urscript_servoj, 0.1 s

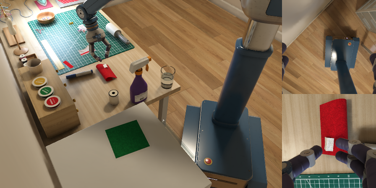R joints 54 78 42 52 -69 -65, 95 -726 78, 16 28 -95, 68 -73 -9, 20, tips 0 -19 145, 12 18 146, -12 18 146. L joints 158 0 93 0 -64 90, 546 225 486, 0 0 -100, 0 -100 0, 126, tips 0 75 145, 12 -74 147, -12 -74 147. Torso joints 838. Camera 1030 -306 859, -67 -16 -72, -23 97 0
servoj([0.9483, 1.3648, 0.7379, 0.9098, -1.2125, -1.1375]) # right
rq_move(214) # right
set_thumb([0.000, -0.019, 0.145]) # right
set_index([0.012, 0.018, 0.146]) # right
set_middle([-0.012, 0.018, 0.146]) # right
servoj([2.7588, 0.0005, 1.6250, -0.0004, -1.1176, 1.5707]) # left
rq_move(0) # left
set_thumb([0.000, 0.075, 0.145]) # left
set_index([0.012, -0.074, 0.147]) # left
set_middle([-0.012, -0.074, 0.147]) # left
set_torso([0.838])

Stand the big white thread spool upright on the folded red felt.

servoj([0.9229, 1.3570, 0.7309, 0.9496, -1.2306, -1.1701]) # right
rq_move(209) # right
set_thumb([0.000, -0.022, 0.145]) # right
set_index([0.012, 0.021, 0.146]) # right
set_middle([-0.012, 0.021, 0.146]) # right
